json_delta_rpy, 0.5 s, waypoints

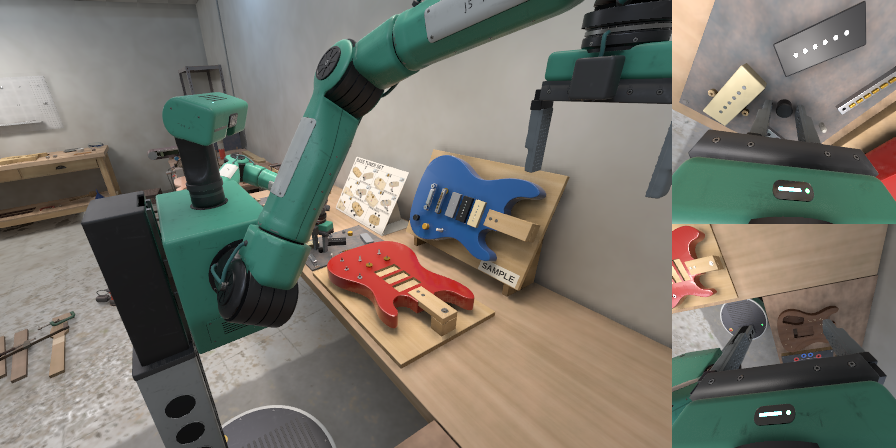R 387 -567 543, 0 0 -100, 0 -100 0, 110. L 468 337 17, 0 0 -100, 48 -88 0, 35. Base. Camera -19 -737 655, 42 81 -41, 87 -49 -6

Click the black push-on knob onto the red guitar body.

{"right": {"position": {"x": 0.2, "y": 0.0, "z": -0.1}, "rotation": {"roll": 0.0, "pitch": -0.1, "yaw": 0.0}}, "left": {"position": {"x": -0.1, "y": 0.1, "z": 0.1}, "grip": 0.00}, "base": {"forward": -0.1, "left": 0.0, "turn_left": 0.0}}
